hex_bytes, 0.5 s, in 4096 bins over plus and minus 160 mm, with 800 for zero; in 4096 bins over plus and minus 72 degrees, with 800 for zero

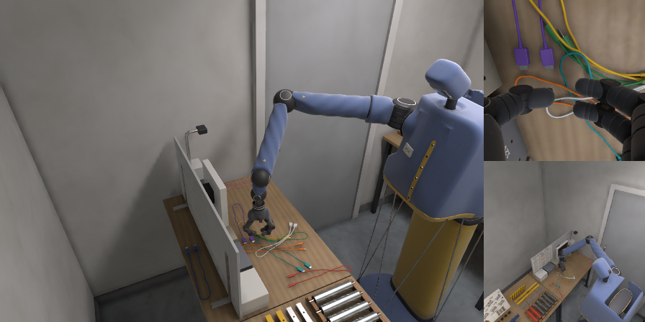R 49 1317 1277, 0 100 -1, 98 0 18, 22, tips 0 -23 158, 15 22 161, -15 22 160. Base. Camera 1389, -2 56 83, 100 3 0

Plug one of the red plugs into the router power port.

8047D3A418017F5755EB980084D7E18007BA7E38007C87ED800800800
